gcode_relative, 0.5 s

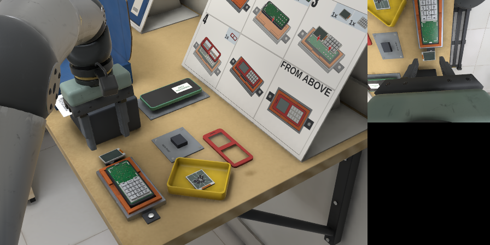R 412 467 54, 0 -7 -100, -100 -1 0, 55. Camera 213 -173 571, 39 69 -61, 85 -52 -5

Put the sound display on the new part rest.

G91 G1 X-0.3 Y1.1 Z-6.2
